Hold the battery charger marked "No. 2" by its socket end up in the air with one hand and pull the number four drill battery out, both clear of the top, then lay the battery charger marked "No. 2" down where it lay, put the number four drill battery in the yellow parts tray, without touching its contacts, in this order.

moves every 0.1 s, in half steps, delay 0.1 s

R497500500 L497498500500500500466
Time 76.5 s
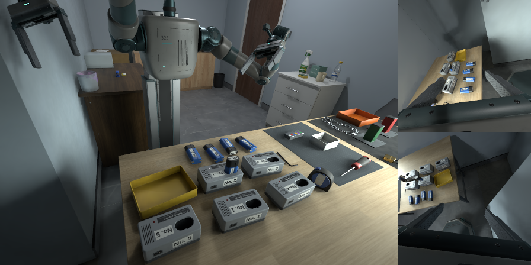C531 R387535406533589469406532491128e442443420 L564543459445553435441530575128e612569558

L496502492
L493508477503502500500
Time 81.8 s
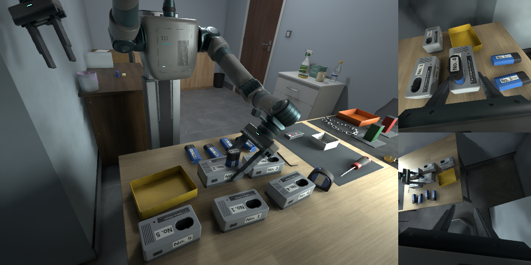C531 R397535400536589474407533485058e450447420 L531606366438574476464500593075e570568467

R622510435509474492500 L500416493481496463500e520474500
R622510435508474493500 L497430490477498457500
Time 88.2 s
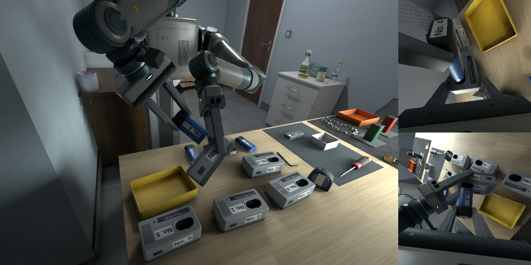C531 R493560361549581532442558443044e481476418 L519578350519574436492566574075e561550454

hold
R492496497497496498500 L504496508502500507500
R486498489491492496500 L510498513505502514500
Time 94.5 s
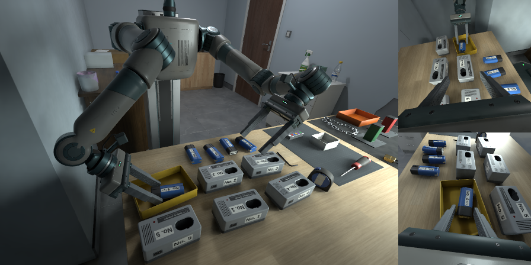C531 R477616346566573517524500403055e468520396 L548583372437573476464500593094e583557471

R499448502
R499416502
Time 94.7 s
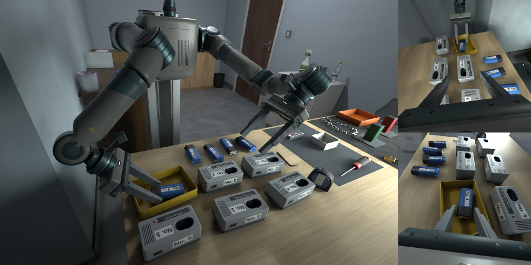C531 R477615346566573517524500403055e468519396 L548583372437573476464500593094e583557471

R498388503
R498372503
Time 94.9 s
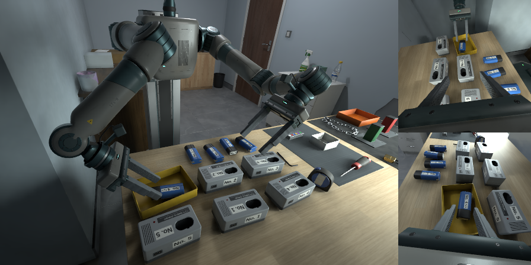C531 R477608346567573516524500403055e469515397 L548583372437573476464500593094e583557471

R498386503
R498410503
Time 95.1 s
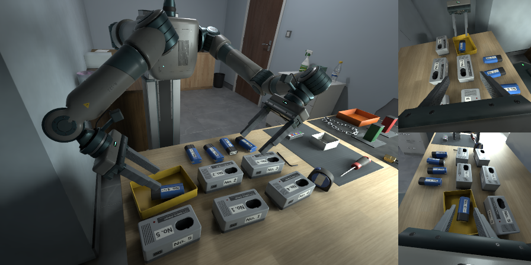C531 R476598346566573516524500403055e470509398 L548583373436573476464500593094e583557471

R499446502
R499472502
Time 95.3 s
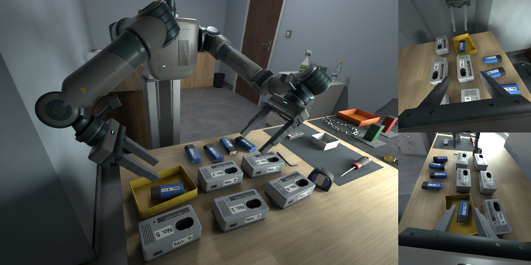C531 R476591346566573516524500403055e471503400 L548583373436573476464500593094e583557471

hold
hold
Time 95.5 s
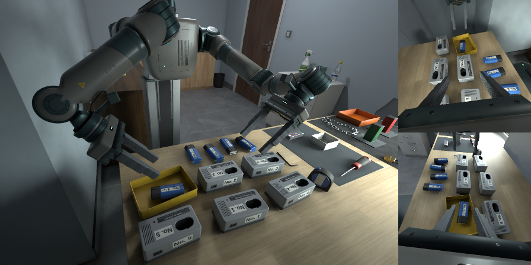C531 R476589346566573516524500403055e471501400 L548583372436573476464500593094e583557471

hold
hold
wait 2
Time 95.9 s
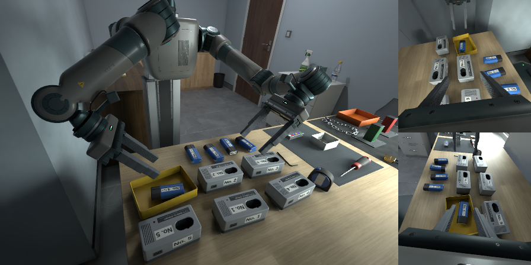C531 R476589346566573517524500403055e471501400 L548583372437573476464500593094e583557471

R500500500
hold
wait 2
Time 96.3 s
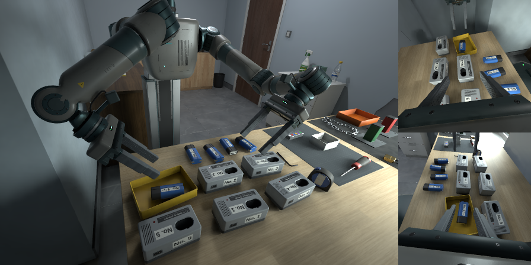C531 R476589346566573517524500403055e471501400 L548583372437573476464500593094e583557471

hold
hold
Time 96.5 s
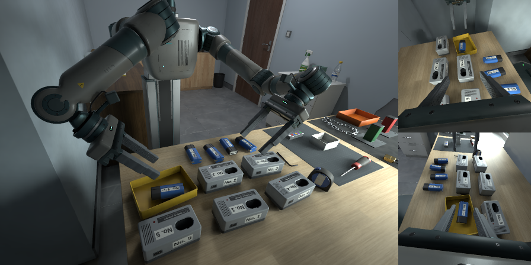C531 R476589346566573517524500403055e471501400 L548583372437573476464500593094e583557471

hold
hold
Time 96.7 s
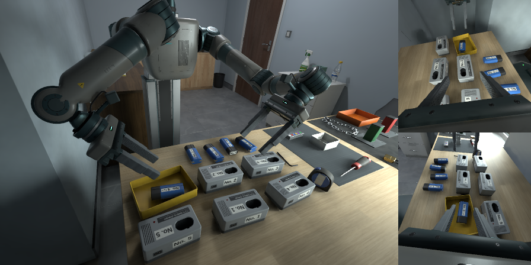C531 R476589346566573517524500403055e471501400 L548583372437573476464500593094e583557471

hold
hold
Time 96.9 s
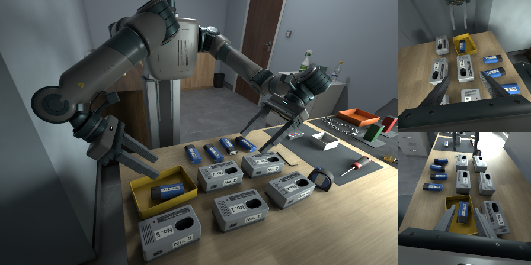C531 R476589346566573517524500403055e471501400 L548583372437573476464500593094e583557471

hold
hold
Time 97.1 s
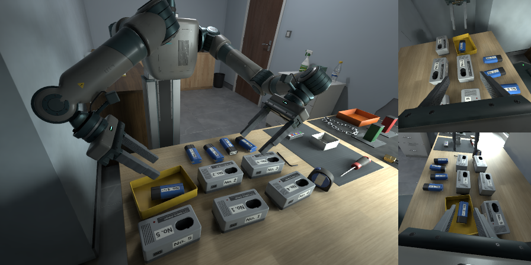C531 R476589346566573517524500403055e471501400 L548583372437573476464500593094e583557471

done
